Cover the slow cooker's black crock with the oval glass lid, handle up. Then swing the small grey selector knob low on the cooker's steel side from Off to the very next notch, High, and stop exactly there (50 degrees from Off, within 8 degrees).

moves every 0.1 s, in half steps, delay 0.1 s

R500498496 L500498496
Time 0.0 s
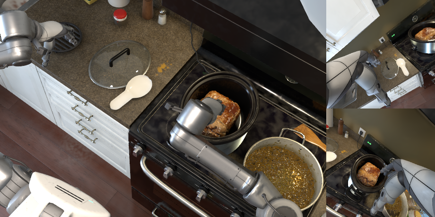C559 R548785407500600500559500580104t509490633i525612635m507613635r489613631e590763323 L432762456500600500441500420104t509510633i525388635m506387635r489387631e340744404

L499502496500498500500t501496501i500504501m500504500r500504500
L497510497497496499500t501493501i500507501m500507500r500507500
L493524503495492498500t501491500i500509500m500510500r500510500
L488538509494486496500t502490500i500509500m500510500r500510500
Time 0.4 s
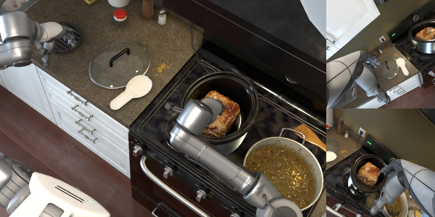C559 R548785407500600500559500580104t509490633i525612635m507613635r489613631e590763323 L432763456501600498443499418094t510504634i525394636m506393635r489393631e340745404

L486554514490480495500t502490500i500510500m500510500r500510500
L483570517487476494500t502490500i500510500m500510500r500510500
L485576523484474493500t502490500i500510500m500511500r500511500
L491576527484472493500t502490500i500510500m500511500r500511500
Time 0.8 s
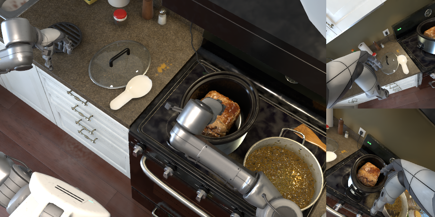C559 R548785407500600500559500580104t509490633i525612635m507613635r489613631e590763323 L429777460507599490456494410068t512491634i525407636m506407635r489406631e339761412

R500498496 L495572532484470493500t502490500i500510500m500511500r500511500
L501568536484470493500t502491500i500510500m500511500r500510500
L508564542484470493500t501491500m500505500r500505500
L512558547486470491500t500498500i500506500m500505500r500505500
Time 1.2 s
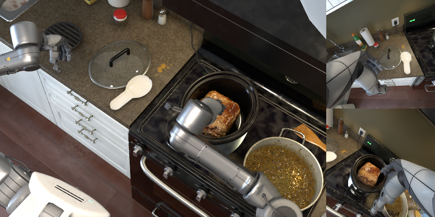C559 R548785407500600500559500580104t509490633i525612635m507613635r489613631e590763323 L429793468515597479476483404042t514479634i525420636m506421635r489420631e338767414

L517552554486468491500t500498500i500504500m500504500r500504500
L525550559484468491500t500501500m500501500
L533546562484470493500t500493499i500505499m500501500
L539542566486470492500t500499500i500501500
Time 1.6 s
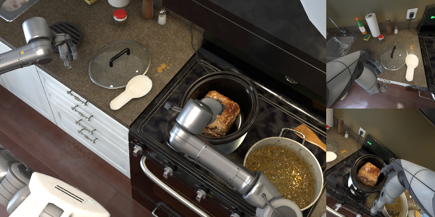C559 R547785407500600500559500580104t509490633i525612635m507613635r489613631e590763324 L434805481527592472498471404036t514476634i525425636m506424635r489424631e344774422

L543536567486470492500t500499500
L546534568486470492500t500500501i500498500
L547534570486470491500t500499500
L545534571486470491500
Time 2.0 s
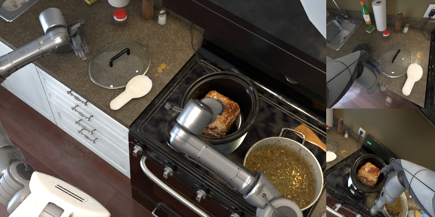C559 R548785407500600500560500580104t509490633i525612635m507613635r489613631e590763323 L444814496539586468517459410032t515474634i525426636m506425635r489425631e359788434

L545534572486468492500
L547534572486468492500
L547534570486468492500
L546534568486468492500
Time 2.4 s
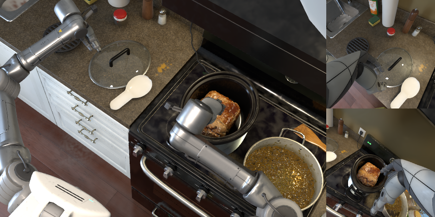C559 R548785407500600500559500580104t509490633i525612635m507613635r489613631e590762323 L454822513552579468534446423032t515473634i525425635m506425635r489425631e377795443

L545538566486468492500
L543546561486470492500
L539552549488472492500
L532554539489472494500
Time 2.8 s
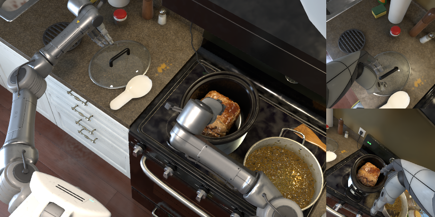C559 R548785407500600500559500580104t509490633i525612635m507613635r489613631e590762323 L464832528564571471545435439032t515473634i525425635m506425635r489425631e399797448

L526552528492476495500
L520544518495482498500
L512532508497488499500
L507518502499492498500
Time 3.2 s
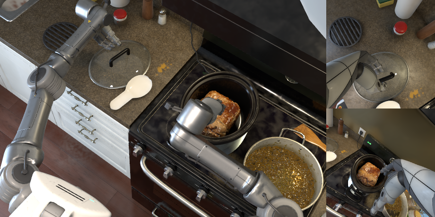C559 R548785407500600500559500580104t509490633i525612635m507613635r489613631e590762323 L469843534570567476551429452032t515473634i525425635m506425635r489425631e415797448

L504508499500494500500
hold
hold
hold
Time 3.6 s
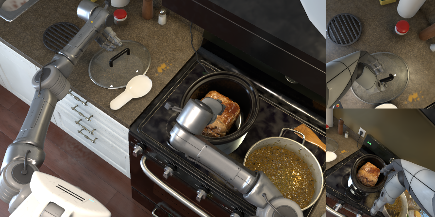C559 R548785407500600500559500580104t509490633i525612635m507613635r489613631e590762323 L470845535571567478553428454032t515473634i525425635m506425635r489425631e419797448

L499498492
hold
L500504489
L505510485
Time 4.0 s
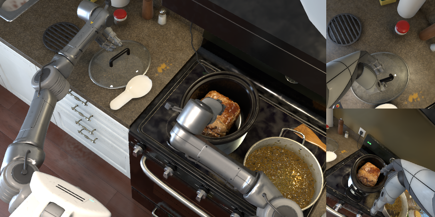C559 R548785407500600500559500580104t509490633i525612635m507613635r489613631e590762323 L470846535571567478553429454032t515473634i525425635m506425635r489425631e418798448

L508520482
L511526479
L513526478
L514522480
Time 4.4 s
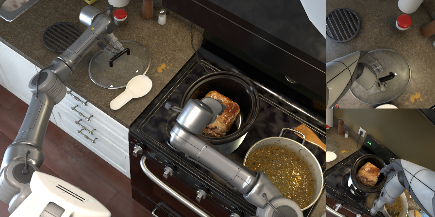C559 R548785407500600500559500580104t509490633i525612635m507613635r489613631e590762323 L472851532571567478553429454032t515473634i525425635m506425635r489425631e415803447

L514516480
L510512481t500499500i500502500m500502500r500502500
L508508486t501496500i500505500m500504500r500505500
L505508492i500505500m500504500r500505500
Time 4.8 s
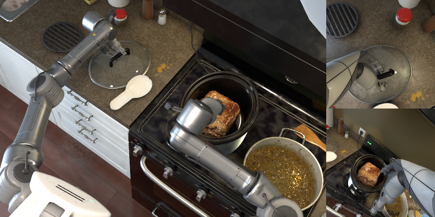C559 R548785407500600500559500580104t509490633i525612635m507613635r489613631e590762323 L474854529571567478553429454029t515473634i525427635m507429635r489426631e412807447

L503506492t501496500i500505500m500503501r500505500
Lt500497500i500505500m500503501r500504500
L500502496499500498500t500497500i500505500m500503501r500504500
Lt501497501i500505500m500504501r500504500
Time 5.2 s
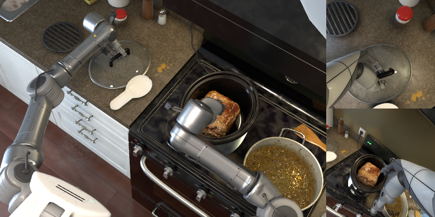C559 R548785407500600500559500580104t509490633i525612635m507613635r489613631e590762323 L475855529571567478553429454017t516468634i525433636m506435635r489434631e412808446

Lt501496500i500505500m500504500r500504500
Lt501495500i500505500m500505500r500504500
L500496494t501495500i500506500m500505500r500504500
Lt501496500i500501499m500505500r500504500
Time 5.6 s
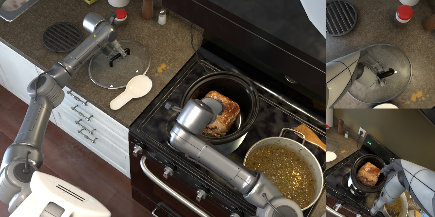C559 R548785407500600500559500580104t509490633i525612635m507613635r489613631e590762323 L475856529571567478553428454007t516463634i525438636m506441635r489439631e413808446

Lt501495500r500504500
L500494496t501492498i499508498m500501499r500506500
L495494498t502481492i497516495m500504497r500506500
L490490502t503470485i496523491m499508495e510484503
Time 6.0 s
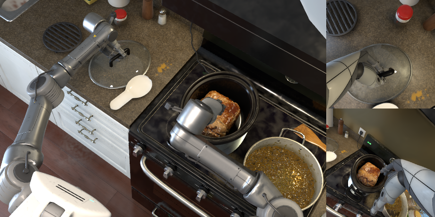C559 R548785407500600500559500580104t509490633i525612635m507613635r489613631e590762323 L475856529571567478553428454002t517459634i526439636m507444635r489445631e412808446

L484480504t503469484i495523489m499508495
L483466505t502473487i498525488m499507496r500506497
L489448500t501477489i499526488r500507496
L498436494t501477489i494522490m500504498
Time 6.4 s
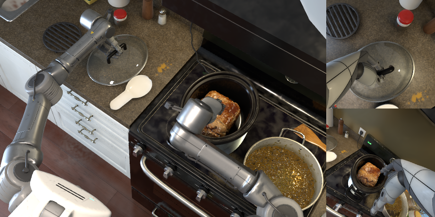C559 R548785408500600499559500580104t509490633i525612635m507613635r489613631e590762323 L472852531571566478553428455000t518453632i526442635m505449632r489447631e411806447

L502430493t501476489i495520491r500506497
L497428493t501476488i495522490r500503499
L498436494t501476489m500504498
L498450494t500477489
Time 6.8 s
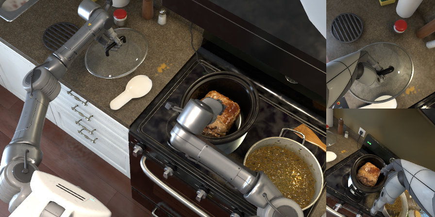C559 R548785407500600500559500580104t509490633i525612635m507613635r489613631e590762323 L472838531571566478553428454000t518453632i524441636m506449632r489449630e410800448

L498466494t500477489i496524489r500504498
L498476494t500477489
L500486494t500477489
Lt500476489i494522490
